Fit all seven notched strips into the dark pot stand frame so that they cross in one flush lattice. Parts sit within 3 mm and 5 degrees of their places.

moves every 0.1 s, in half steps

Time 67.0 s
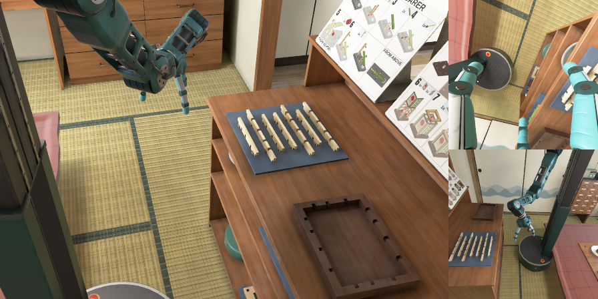C540 R469686536500600500599500511148t500416653i573542653m427542653e462630476

hold
B500500503
B500500510
B500500521
B500500533
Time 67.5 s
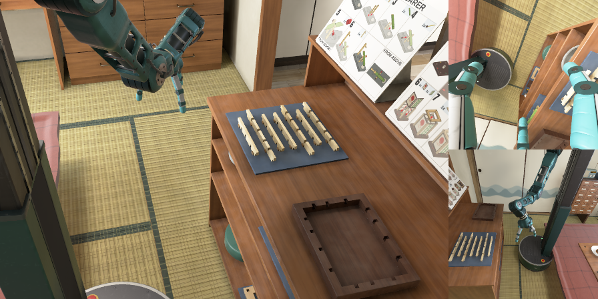C540 R465686538500600500599500515148t500416653i573542653m427542653e461630477

R498500500 B500500543
B500500552
R498500500 B500500560
R498500500 B500500568
B500500574
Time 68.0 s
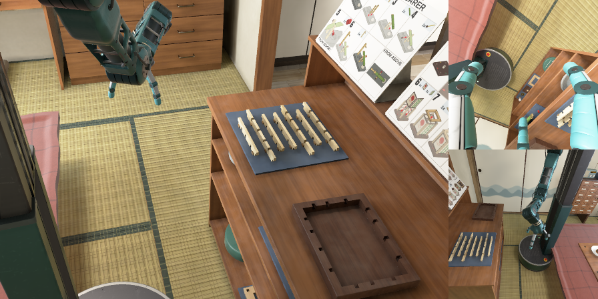C540 R441686544500600500594500535148t500416653i573542653m427542653e450630484

R498500500 B500500578
B500500581
B500500584
B500500584
B500500583
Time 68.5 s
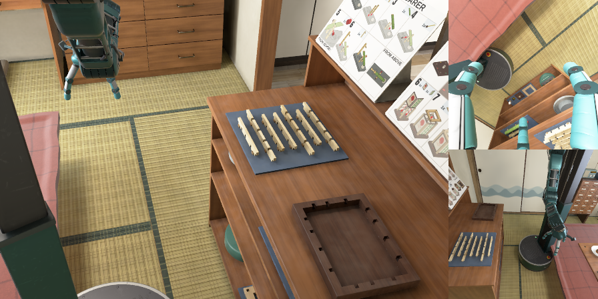C540 R405686544500600500579500561148t500416653i573542653m427542653e433630489

B500500581
B500500577
B500500571
B500500564
B500500557
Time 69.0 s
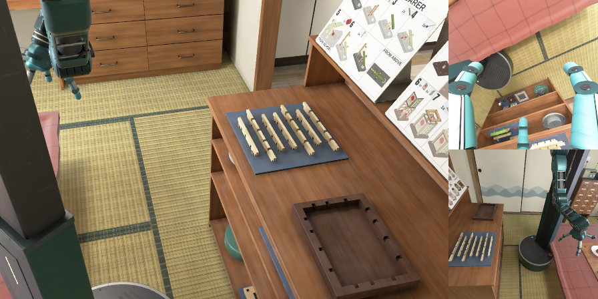C540 R376686535500600500561500579148t500416653i573542653m427542653e416630489

B500500548
R502500500 B500500538
B500500528
R502500502 B500500518
R502500502 B501500507
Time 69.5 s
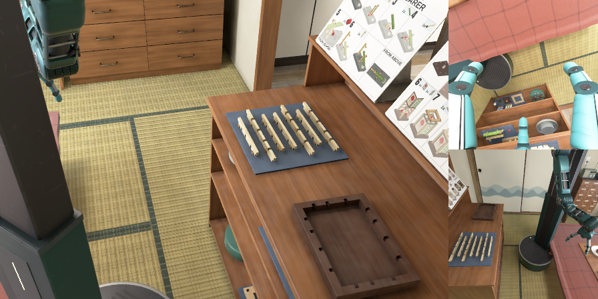C540 R364686529500600500552500585148t500416653i573542653m427542653e408630488

B508500501
B521500499
R504500504 B535500499
B548500499
B557500499
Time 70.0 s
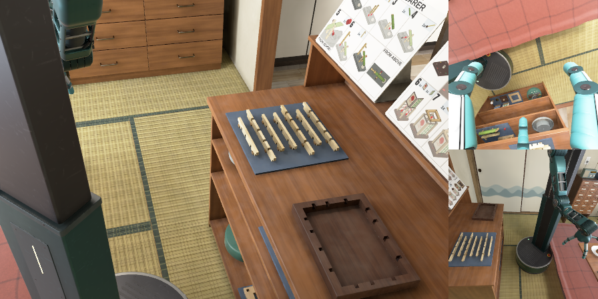C540 R373685543500600501552499585148t500416653i573542653m427542653e415630499

B563500499
B564500499
B563500499
B558500499
B550500500
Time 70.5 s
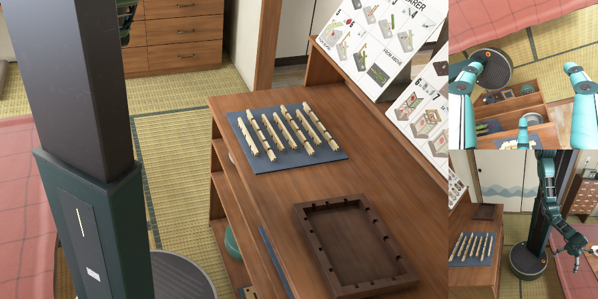C540 R390686571500600500552500585148t500416653i573542653m427542653e431630526

B539500500
B525500500
B511500499
B502500490
B499500474
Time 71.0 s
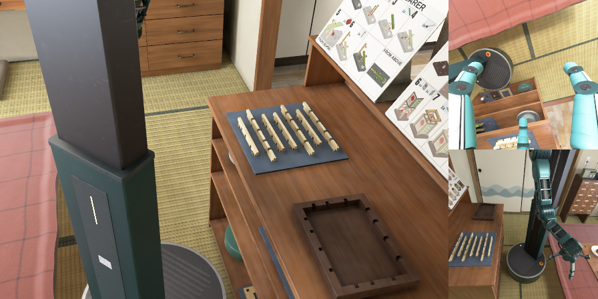C540 R396686579500600500554500584148t500416653i573542653m427542653e438630536

B499500455
B500500442
R508502506 B500500434
B500500435
B500500442
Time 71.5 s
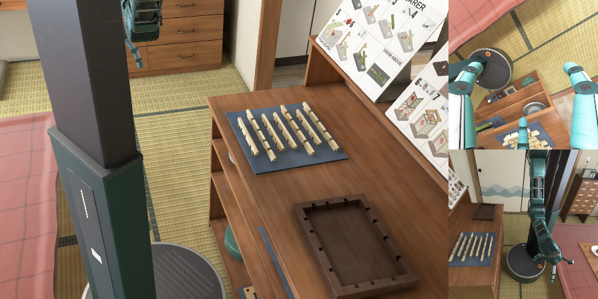C540 R418686588500600500569500573148t500416653i573542653m427542653e451630538

B500500456
R496498496 B500500474
hold
R496500502
hold
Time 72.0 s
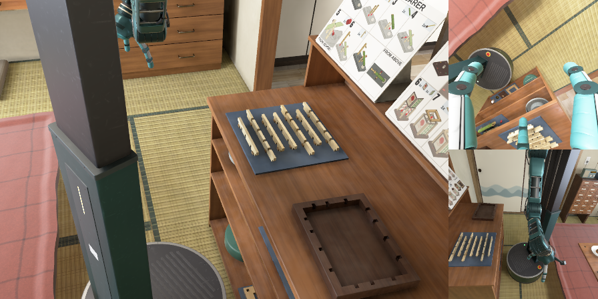C540 R427686590500600500575500566148t500416653i573542653m427542653e456630538

hold
hold
hold
R502500500
hold
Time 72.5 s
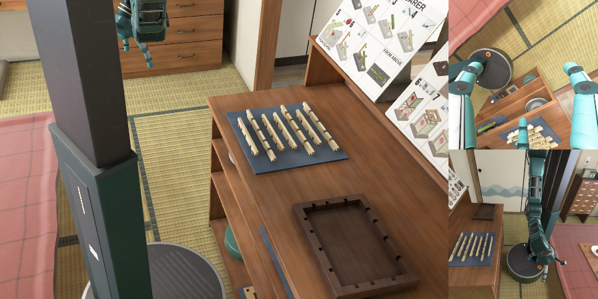C540 R427686590500600500575500566148t500416653i573542653m427542653e456630538

hold
hold
R530514496498512500500t500502500i498499500m502499500
R564532491496526500500t500508500i493496500m507496500
R598548487494538502500t500512500i490494500m510494500
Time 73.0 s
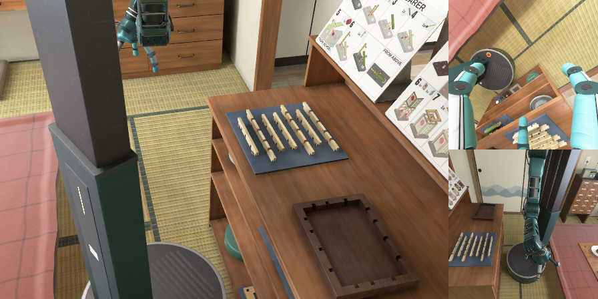C540 R435690589500600498582501557141t500421653i568539653m432539653e459632536

R618554482492546502500t500511500i490494500m510494500
R630556478492550502500t500508500i491495500m509495500
R630552474494548500500t500505500i491495500m509495500
R628546468496546500500t500505500i491495500m509495500
R629540462496544500500t500506500i491495500m509495500
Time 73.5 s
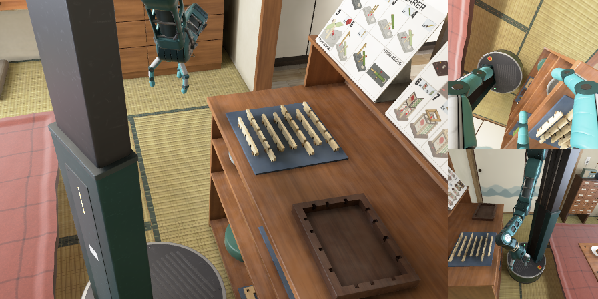C540 R468703582495600493598506518111t500433653i554531653m446531653e474638526

R629536458496544498500t500507500i491495500m509495500
R631534456496544498500t500508500i490494500m510494500
R631532452498544498500t500508500i490494500m510494500
R629530450500544496500t500508500i490494500m510494500
R625528446500544494500t500508500i490494500m510494500
